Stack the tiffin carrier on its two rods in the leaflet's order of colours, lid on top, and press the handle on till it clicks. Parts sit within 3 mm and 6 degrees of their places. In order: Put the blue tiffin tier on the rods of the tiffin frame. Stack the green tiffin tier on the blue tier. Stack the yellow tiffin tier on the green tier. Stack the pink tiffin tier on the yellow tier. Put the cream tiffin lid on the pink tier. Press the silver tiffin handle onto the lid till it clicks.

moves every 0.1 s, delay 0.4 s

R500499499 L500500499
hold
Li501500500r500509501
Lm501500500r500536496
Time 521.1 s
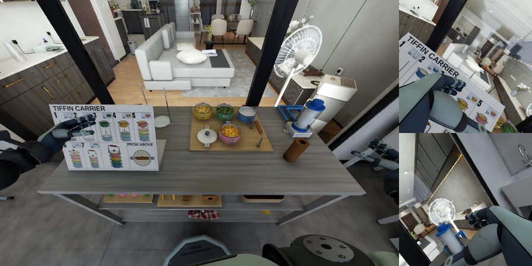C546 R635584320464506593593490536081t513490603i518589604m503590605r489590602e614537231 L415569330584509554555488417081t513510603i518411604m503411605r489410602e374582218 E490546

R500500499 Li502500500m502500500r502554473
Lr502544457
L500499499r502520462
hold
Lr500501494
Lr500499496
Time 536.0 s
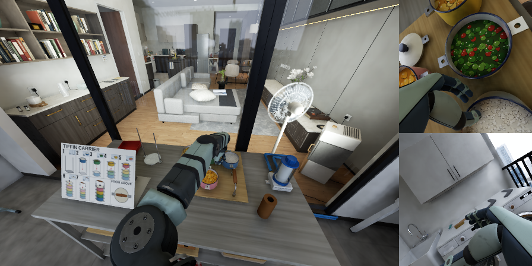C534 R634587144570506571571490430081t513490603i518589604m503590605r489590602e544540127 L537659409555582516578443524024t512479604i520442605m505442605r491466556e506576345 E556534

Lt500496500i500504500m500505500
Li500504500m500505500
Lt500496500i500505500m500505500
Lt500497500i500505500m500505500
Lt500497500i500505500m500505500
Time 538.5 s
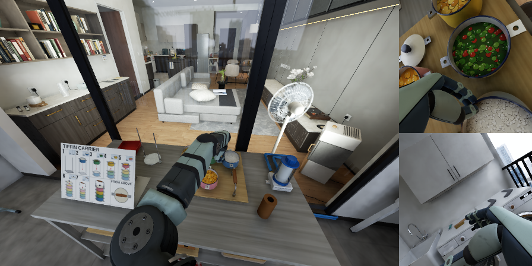C535 R634587144570506571571490430081t513490603i518589604m503590605r489590602e544540127 L537656409555582516579443524002t513469604i520456605m506454605r491465549e506574345 E556534

hold
hold
hold
L498492499
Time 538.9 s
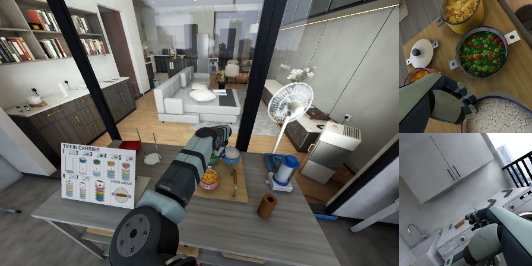C534 R634587144570506571571490430081t513490603i518589604m503590605r489590602e544540127 L537648409555582515579443523001t513469604i520456605m506454605r491464547e505567345 E556534

L496484499500498499500
L489476499500496499500
L479473499500492500500
L467471499500488500500
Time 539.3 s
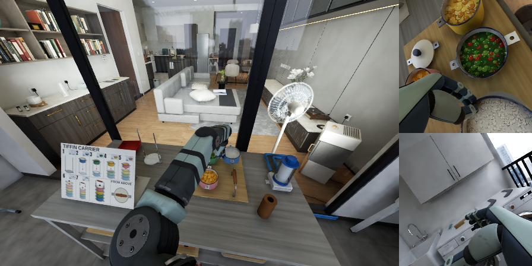C535 R634587144570506571571490430081t513490603i518589604m503590605r489590602e544540127 L537648409555582515579443524001t513469604i520456605m506455605r491464547e505567344 E556534

L457471498500484500500e476466498
L451470498500482500500
L450470498500481500500
L451470498500481500500
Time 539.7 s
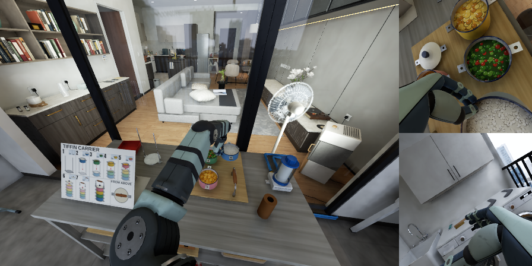C535 R634587144570506571571490430081t513490603i518589604m503590605r489590602e543540127 L532640409554582518577443528001t513469604i520456605m506455605r491464547e502559344 E556534

L451470498499481501500
L451469497499481501500
L451470497499481500500
L451470498500481500500
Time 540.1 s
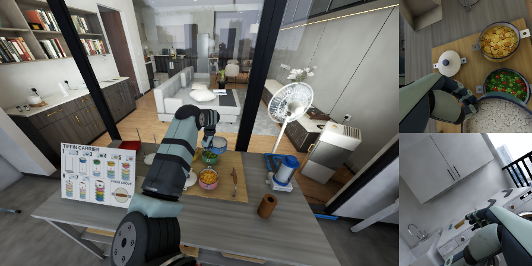C535 R634587144570506571571490430081t513490603i518589604m503590605r489590602e544540127 L516630409548583529570444544001t513469604i520456605m506455605r491464547e490545342 E556534

L451470498500481500500
L452469498500481500500
L452469498499481500500
L452470498499481500500
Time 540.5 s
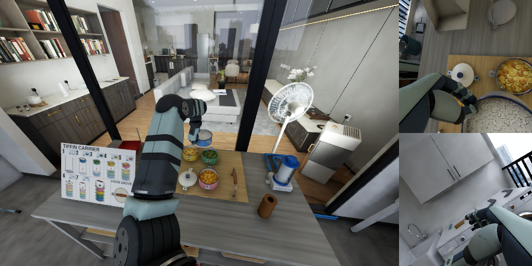C535 R634587144570506571571490430081t513490603i518589604m503590605r489590602e544540127 L496618408538584540555445563001t513469604i520456605m506455605r491464547e479537339 E556534

L452470498500481500500
L453471498500482500500
L456473499500483500500e494502502
L463482499500485500500e493505503
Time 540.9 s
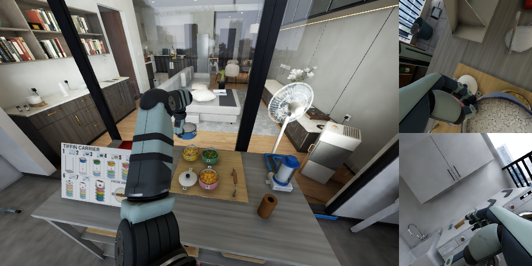C534 R634587144570506571571490430081t513490603i518589604m503590605r489590602e544540127 L472604408524585548533447578001t513469604i520456605m506454605r491464547e472533337 E556534

L470492499500488501500e492506504
L482503499500493500500
L492508499
L498506499501499500500
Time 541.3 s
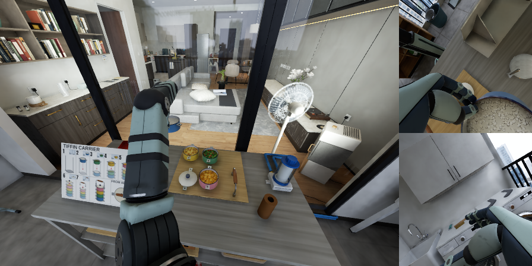C534 R634587144570506571571490430081t513490603i518589604m503590605r489590602e544540127 L455594408512585551514448584001t513469604i520456605m506455605r491464547e468534337 E556534

L500501498
L500498498501500501500
L500498498
hold
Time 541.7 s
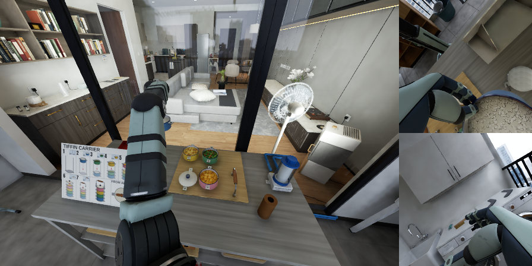C535 R634587144570506571571490430081t513490603i518589604m503590605r489590602e545541126 L444594407504586551501449586001t513469604i520456605m506455605r491464547e465536338 E556534

B499501500
B493506500
L499498499 B482516500
B471527500
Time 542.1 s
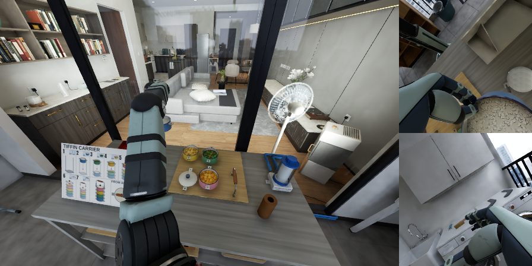C534 R634587144570506571571490430081t513490603i518589604m503590605r489590602e544541127 L444594407503586552502448586001t513469604i520456605m506455605r491464547e465536338 E556534

Li499502499m499508496 B463534500
B461536500
B464533501
B473525500
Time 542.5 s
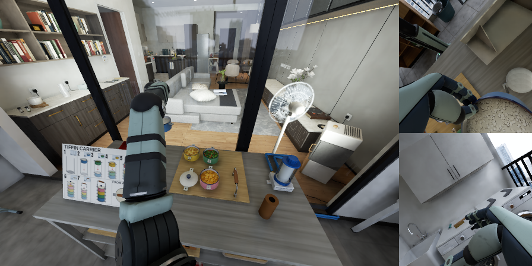C534 R634588144570507571571491431081t513490603i518589604m503590605r489590602e542540127 L443594407503586552502448586001t513469604i520456605m506455605r491464547e462536338 E556534

B486513500
hold
hold
hold
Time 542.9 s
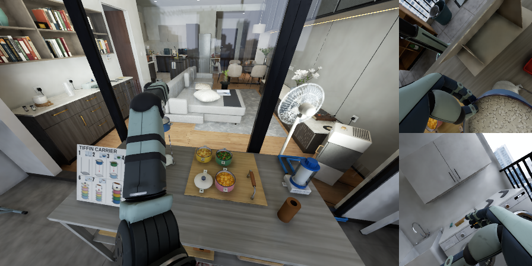C535 R635586143570506571571489430081t513490603i518589604m503590605r489590602e547540126 L444595407504586551501448586002t514469604i520455605m506455605r491464547e467536338 E556534

hold
hold
Lt498490496
hold
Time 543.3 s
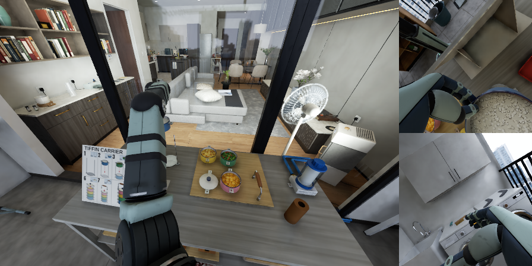C534 R635588143570506571571490430081t513490603i518589604m503590605r489590602e545541126 L445594407503586552502448586001t514469604i520455605m506456605r491464547e465536338 E556534

hold
hold
hold
L499499498501502500500
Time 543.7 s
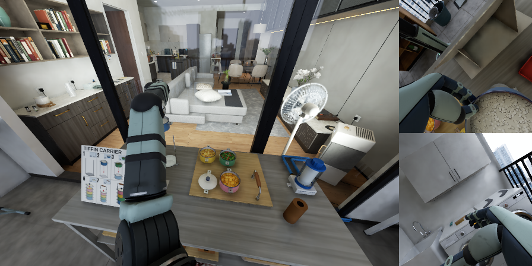C535 R634587144570506571571490430081t513490603i518589604m503590605r489590602e545540126 L444595407504586551501448586001t514469604i520455605m506456605r491464547e466536338 E556534

L499500497501503499500
L499499497500504499500
L500499496500505499500
L500500496500506500500
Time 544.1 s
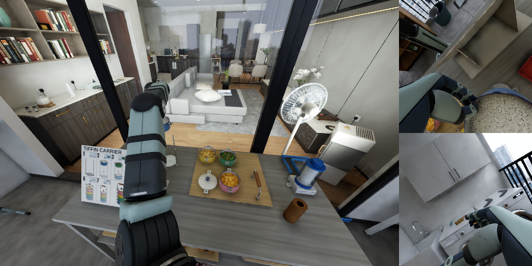C534 R634588144570506571571490430081t513490603i518589604m503590605r489590602e544541127 L444594408503586552502448586001t514469604i520455605m506456605r491464547e465536338 E556534

L500500497501506500500
L500499497501506499500
L500500497501505499500
L500506497500504499500
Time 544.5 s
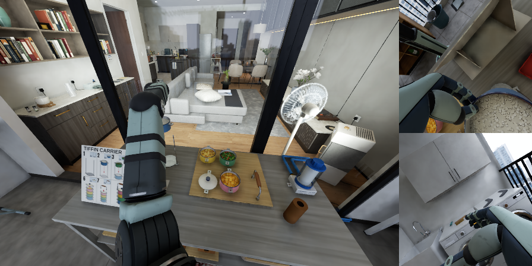C535 R634587144570506571571490430081t513490603i518589604m503590605r489590602e545541127 L444595407507586551506449586001t514469604i520455605m506456605r491464547e464535337 E556534

L500511497500503500500
L499515498t497490496m499506497
L499516499
L499517499501500499500
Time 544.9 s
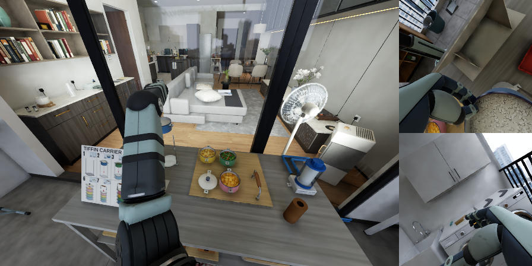C535 R634587144570506571571490430081t513490603i518589604m503590605r489590602e544541127 L445596406512586550512449585001t514469604i520455605m506456605r491464547e463534336 E556534

L499516499
L499513498
L500508498
L500503499
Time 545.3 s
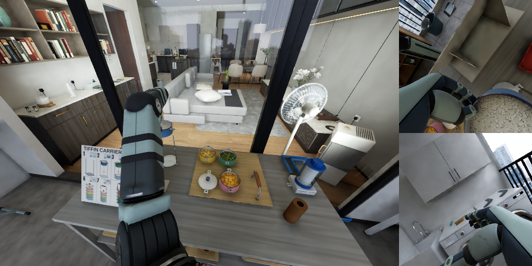C535 R634587144570506571571490430081t513490603i518589604m503590605r489590602e544541127 L445602406514586549515449585001t513469604i520455605m506456605r491464547e462536337 E556534

hold
hold
hold
hold
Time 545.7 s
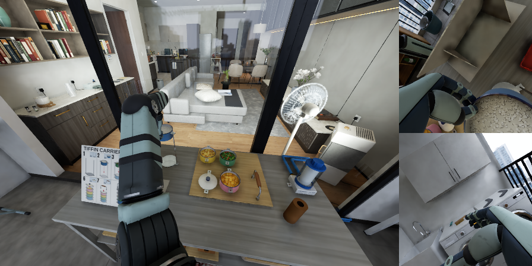C535 R634587144570506571571490430081t513490603i518589604m503590605r489590602e545541126 L445608405514586549515449585001t513470604i520455605m505456605r491464547e459537338 E556534

L499499498
L499499498500499499500
L499500499500499498500
L498500499500498498500
